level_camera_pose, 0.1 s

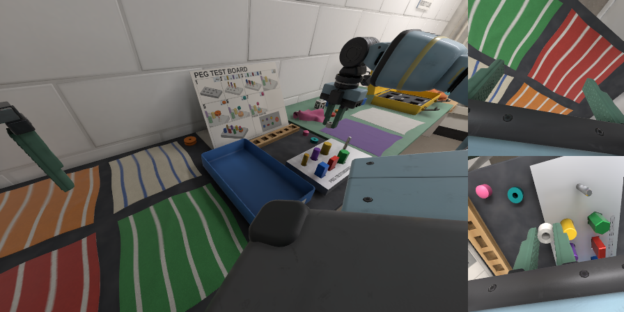R 338 249 520, -1 100 1, 55 1 -83, 21. L -231 131 80, 0 100 0, -58 0 -81, 110. Base. Head -54 37. Camera 370, 0 60 80, 100 0 0
R584562380499600501555501417021 L442533270500600500442500419110 B500500500 E500500

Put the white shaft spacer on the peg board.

R593562375499600501555501417000 E501500
